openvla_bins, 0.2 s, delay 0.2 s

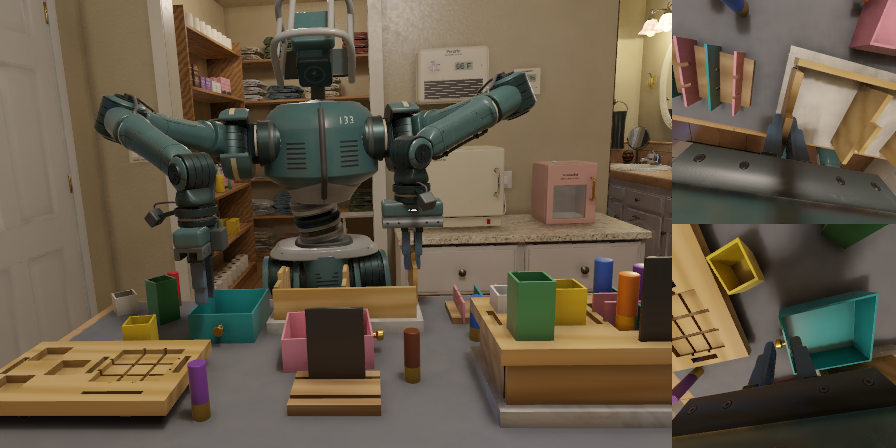R -225 120 848, 5 98 18, 7 -19 98, 24. L 146 73 946, 4 98 22, -100 3 7, 7. Base. Camera 365, -4 -98 -18

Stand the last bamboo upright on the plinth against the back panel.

128 128 128 128 128 128 56 128 128 128 128 128 128 1 128 128 128
